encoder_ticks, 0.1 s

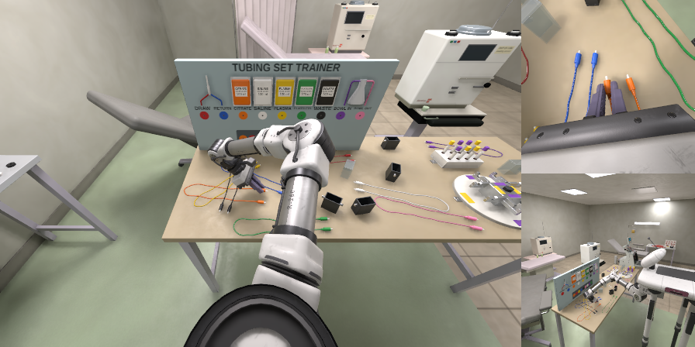R joints 22 104 -122 87 -86 100 162, 749 0 39, -15 -65 -74, -98 22 0, 11. Torso joints 679. Base. Head 0 45. Camera 253 0 623, 71 0 -71, 0 -100 0
2294,3228,663,3042,1068,3183,3894,11,679,0,0,2048,2048,2561

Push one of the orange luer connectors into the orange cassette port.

2342,3289,712,3176,1102,3183,3916,0,680,0,0,2048,2050,2560
